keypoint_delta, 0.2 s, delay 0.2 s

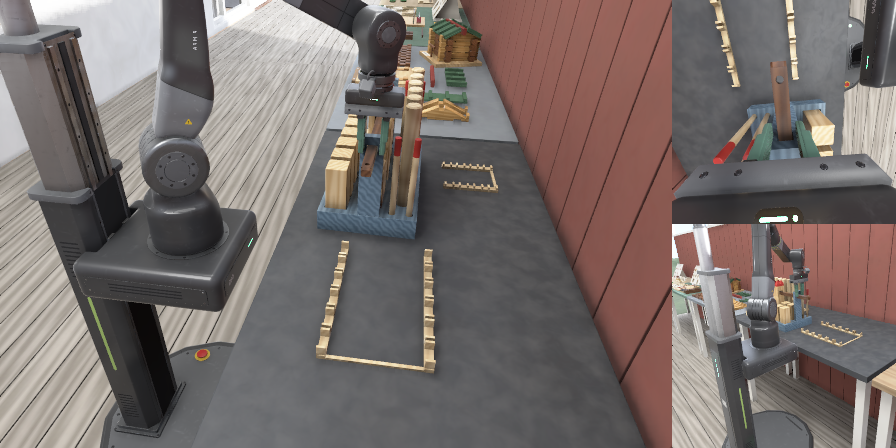R 79 408 890, -1 100 -2, -98 -1 18, 32. Base. Camera 1454, 1 56 83, 100 -1 0

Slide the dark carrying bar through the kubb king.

R505440519505500499496500501 B500500500
